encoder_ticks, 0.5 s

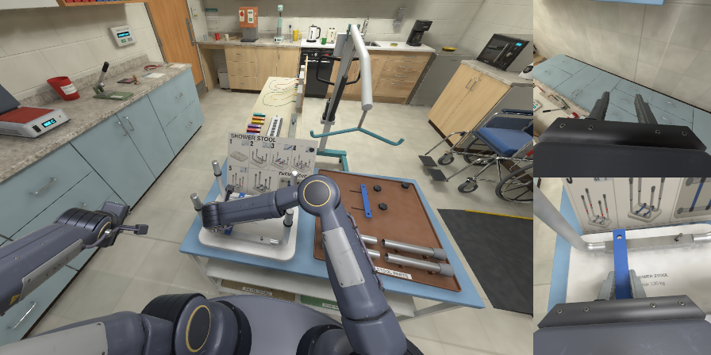R joints -31 79 42 80 78 -76 109, 460 221 85, 62 -2 -79, -2 -100 1, 24. L joints 7 -21 -37 130 115 -21 -89, 271 518 220, 45 45 -77, -88 7 -47, 45. Torso joints 512. Base. Camera 52 17 728, 69 12 -71, 18 -98 0
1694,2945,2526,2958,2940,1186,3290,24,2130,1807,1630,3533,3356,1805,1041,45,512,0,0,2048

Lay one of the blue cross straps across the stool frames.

1696,2971,2509,2953,2919,1205,3308,0,2130,1807,1630,3533,3356,1805,1041,45,513,0,0,2048
